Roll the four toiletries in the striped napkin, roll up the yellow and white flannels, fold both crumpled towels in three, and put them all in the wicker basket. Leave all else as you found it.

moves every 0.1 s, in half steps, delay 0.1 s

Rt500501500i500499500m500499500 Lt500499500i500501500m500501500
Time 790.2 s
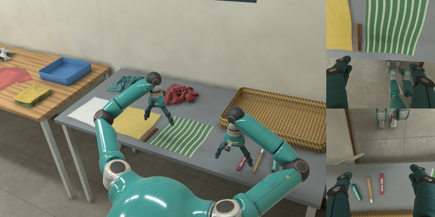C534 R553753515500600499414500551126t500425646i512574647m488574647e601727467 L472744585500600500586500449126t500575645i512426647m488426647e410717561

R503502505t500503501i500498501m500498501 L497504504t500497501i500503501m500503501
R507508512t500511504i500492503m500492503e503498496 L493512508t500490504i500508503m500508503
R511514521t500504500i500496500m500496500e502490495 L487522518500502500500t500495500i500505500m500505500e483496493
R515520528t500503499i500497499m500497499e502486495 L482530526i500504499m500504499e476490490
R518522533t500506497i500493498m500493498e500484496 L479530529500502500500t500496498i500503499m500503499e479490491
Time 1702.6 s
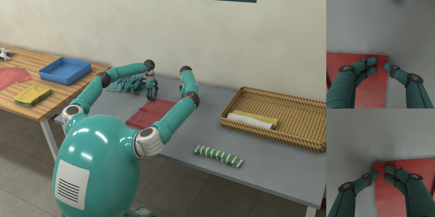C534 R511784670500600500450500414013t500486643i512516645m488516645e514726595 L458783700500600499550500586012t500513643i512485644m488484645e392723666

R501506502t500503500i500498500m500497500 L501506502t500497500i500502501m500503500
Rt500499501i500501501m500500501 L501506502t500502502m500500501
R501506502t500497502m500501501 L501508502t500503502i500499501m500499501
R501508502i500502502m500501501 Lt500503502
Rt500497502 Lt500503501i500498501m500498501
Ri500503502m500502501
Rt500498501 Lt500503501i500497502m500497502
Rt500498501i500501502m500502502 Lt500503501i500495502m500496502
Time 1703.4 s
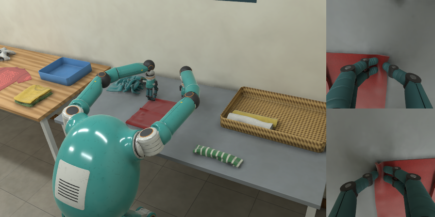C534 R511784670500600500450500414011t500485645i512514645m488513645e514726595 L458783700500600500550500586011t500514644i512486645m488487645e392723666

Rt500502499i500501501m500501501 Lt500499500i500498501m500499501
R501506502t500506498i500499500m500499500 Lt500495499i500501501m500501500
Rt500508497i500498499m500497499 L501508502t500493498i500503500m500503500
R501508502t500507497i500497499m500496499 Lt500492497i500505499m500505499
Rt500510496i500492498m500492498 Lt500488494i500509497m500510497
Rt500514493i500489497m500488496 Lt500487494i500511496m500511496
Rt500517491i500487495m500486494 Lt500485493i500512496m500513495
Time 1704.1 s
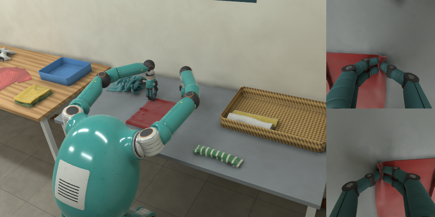C534 R511784670500600500450500414001t500492643i512511644m488511645e514726595 L458783700500600500550500586001t500507642i512489644m488489645e392723666

Rt500517491i500487495m500485494 L499508503t500484492i500513495m500514494
Rt500517491i500487495 Lt500483491i500514495m500515494
R503508501 Li500515494
Rt500517490 Lm500516493
Rm500485494 L499510503t500482490
hold
hold
Ri500487495
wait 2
R503500501t500518490 L500502500
R499490498 L499492498501500502500
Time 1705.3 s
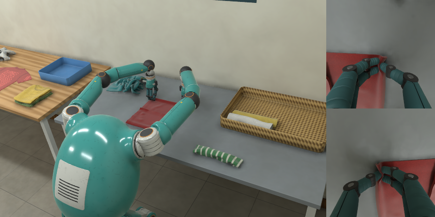C534 R511784670500600500450500414000t500494642i512509644m488509644e514726595 L458783700500600500550500586000t500507643i512490645m488489645e391723666

R497476495501500497500i500487494 L497478495
R495464491i500486494 L495466491
R492460486504500498500m500485493 L492462486502500499500
R490464482504500498500 L490466482505500497500
R490466481505500497500 L490466482505500497500
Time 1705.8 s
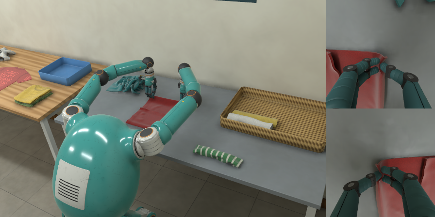C534 R510776668502600502450503414000t500494643i512509644m488509645e517721592 L457775697501600502550498586000t500507643i512490645m488489645e387718667

R487466480505500497500 L488466482505500497500
R489466479505500497500 L490466481505500497500
R489466479505500497500 L490466481505500497500
R488470477505500497500 L488468477505500497500
R487472475505500497500 L484472475505500497500
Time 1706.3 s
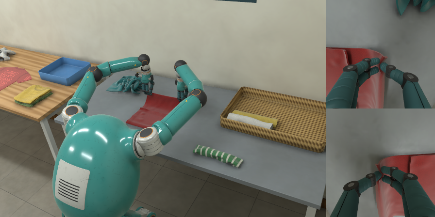C534 R506767662505600508450509414000t500494643i512509644m488509645e523716585 L454766692504600508550492586000t500507643i512490645m488489645e379713668

R485476472505500497500e517478473 L483476473507500496500
R483478468507500496500 L482478471507500496500
R481480469506500494500 L483480468507500496500
R483482468506500494500 L483480468507500496500
R483482468507500496500 L483482468505500497500
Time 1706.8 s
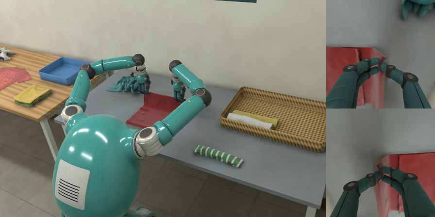C534 R502761655509599514451517415000t500494643i512509644m488509645e527712578 L449760684507599515550484585000t500507643i512490645m488489645e370708668

R482484467507500496500 L483482468504500495500
R479488466507500496500 L482488467506500494500
R479494466507500496500 L479494466507500496500
R481500465505500497500 L478498464507500496500
R480504463505500497500 L480502463507500496500
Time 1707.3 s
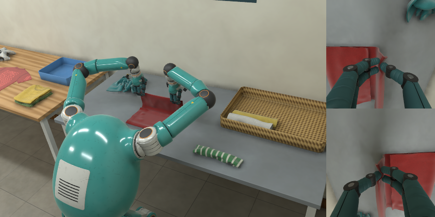C534 R497758646513597521451525416000t500494643i512508644m488509644e531710571 L444757675512597521549476584000t500507643i512490645m488489645e362706668

R478506464507500496500e510492476 L479506466507500496500
R479506466507500496500e508490477 L479506466507500496500e477490495
R481510465506500494500 L479510466507500496500
R482514467507500496500 L482514467507500496500
R483522468507500496500 L483520468507500496500
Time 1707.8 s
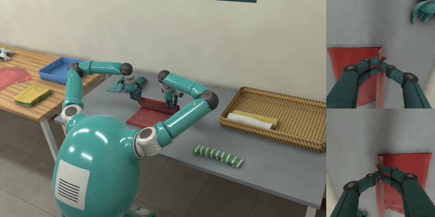C534 R491760636517595528453533418000t500494643i512508644m488509644e533708565 L439759666516595528548468582000t500507643i512491645m488490645e356705667

R484526470509500495500 L484524470509500495500
R485526472509500495500 L483526473509500495500
R485526472509500495500 L483526473509500495500
R483528473508500493500 L485528472509500495500
R484530475508500493500 L486530474509502495500
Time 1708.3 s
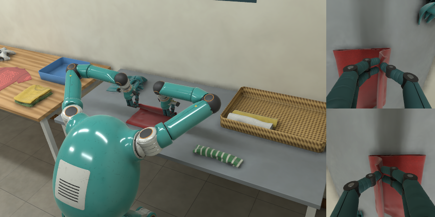C534 R487767629521591536454542421000t500494643i512508644m488509644e535710563 L434766659520591536546459579000t500507643i512491645m488490645e354706667

R488532477509500495500 L486532478509502495500
R489534479509500495500 L487532480509500495500
R490536481507500496500 L489534479507500496500e509510504
R490534482507500496500 L490534482507500496500e507508505
R493528488 L493530488
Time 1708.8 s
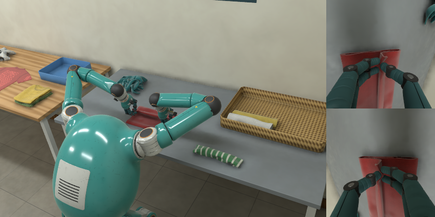C534 R483777623525587543457550425000t500494643i512508644m488509644e536715564 L431776653525587543544450575000t500507643i512491645m488490645e355709668

R496522493t500519489 L495522491
R498512496 L498512496
hold
hold
hold
R502498499495500503500t500518490i500487494m500486494 L498498501495500503500
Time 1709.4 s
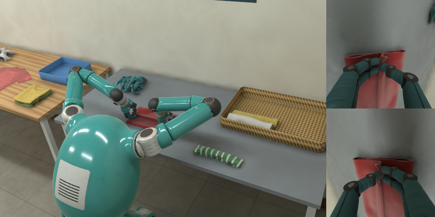C534 R483779622525587543457550425000t500494643i512508644m488509644e536716565 L430778652524587543544450575000t500507643i512491645m488490645e356711669

R501498497488500507500t500517491i500488495 L497498499489500506500t500483491i500512495m500514495
R498496496481500510500t500512494i500492497m500490497 L498496496481500510500t500488495i500508497m500510497
R495496496475500513500t500500499i500501500m500499500e500484496 L497496495475500513500t500490495i500507497m500508497
R497496495474500514500t500491502i500506502m500505502 L497496495474500514500t500494497i500504499m500505498
R497496495475500516500t500489502i500507502m500507501 L497496495474500514500t500503500i500498500m500499500
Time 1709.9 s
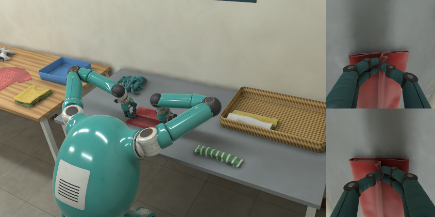C534 R482778621518594529453534419000t500492643i512509645m488509645e536714564 L430777651517594529548466581000t500507643i512490645m488490645e354710668

R494496494476500515500t500487503i500509502m500510502 L496498493477500512500t500511502i500493502m500493501
R493498492482500512500t500493501i500505501m500506501 L495498491481500510500t500510502m500494501
R493498490484500509500t500495500i500506500m500506500 L494498489484500509500t500512502i500491501m500491501
R493498488488500507500 L493498488488500507500t500505501i500495501m500495501
R493500488489500506500t500496500i500505500m500504500 L493500488488500507500t500506500i500494500m500494500
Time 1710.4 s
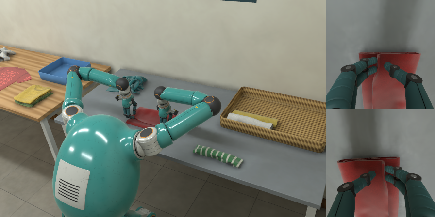C534 R481777618507599511450513414022t500479645i512519647m488519647e535714565 L428777648507599511550487586020t500519645i512482647m488482647e355710668

R493500488489500506500t500497500m500503500 L493500488488500507500
R492500486488500507500 L492500486489500506500
R490500482489500506500 L490500482489500506500i500498500m500498500
R490500482489500506500m500501500 L488500482489500506500
R490500482489500506500 L489500483489500506500
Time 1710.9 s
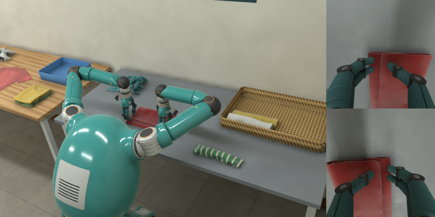C534 R478777614501600501450502414029t500476645i512523647m488522647e535715565 L426777644501600501551499586029t500524645i512478647m488478647e355711669

R489500483489500506500 L490500482491500505500
R488498482493500504500 L490498482493500504500e501492497
R490492481 L490494481
R490488481 L490488481500500500500
R491490484502500499500 L491488484
